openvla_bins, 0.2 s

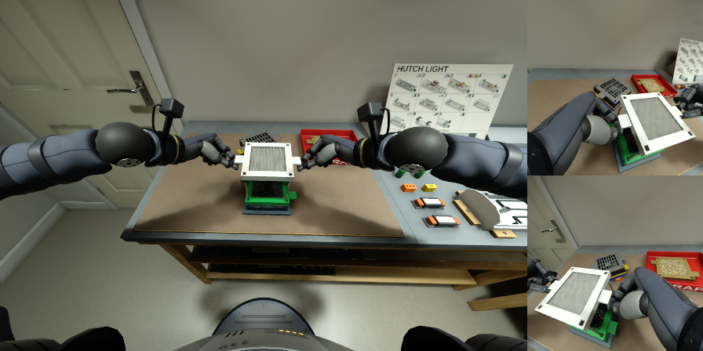R 96 -28 447, -72 49 49, 1 -70 71, 0, tips 15 39 125, 17 51 125, 7 44 74, -10 40 66, -21 39 59. L -75 -32 450, 72 51 47, -2 69 -72, 0, tips 15 -39 125, 17 -52 125, 6 -44 72, -10 -40 65, -21 -39 58. Base. Head 0 48. Camera 465, 0 -67 -74

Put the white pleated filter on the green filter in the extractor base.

128 131 131 127 127 129 1 128 128 128 128 128 128 128 128 128 128 128 128 128 128 128 128 131 131 126 127 129 1 128 128 128 128 128 128 128 128 128 128 128 128 128 128 128 128 128 128 128 128
